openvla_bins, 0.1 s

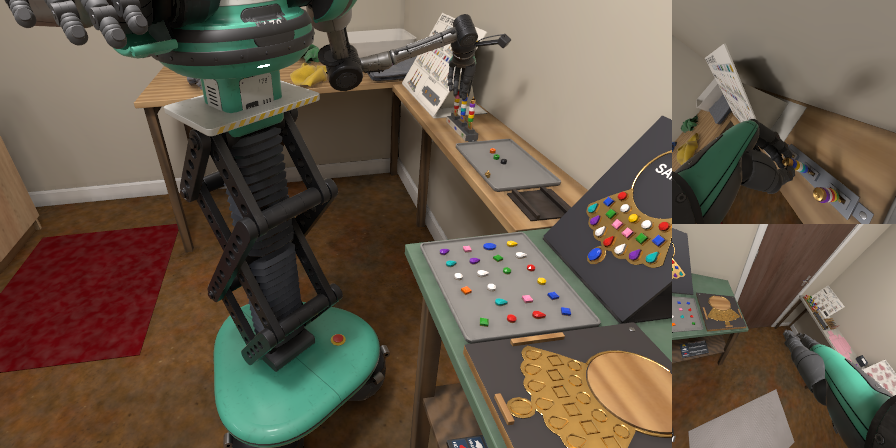R -222 -162 394, 4 83 55, 70 37 -61, 30, tips 55 104 74, 27 143 97, 5 153 102, -18 145 97, -40 123 85. L 390 -394 1330, 3 84 55, -31 53 -79, 6, tips 15 -35 124, 21 -60 126, 4 -53 125, -13 -51 122, -28 -53 110. Base. Camera 1334, -4 -84 -55

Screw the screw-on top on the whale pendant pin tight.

128 128 128 128 128 128 78 128 128 128 128 128 128 128 128 128 128 128 128 128 128 128 128 128 128 128 133 131 0 128 129 128 128 128 128 128 128 128 128 128 128 128 128 128 128 128 128
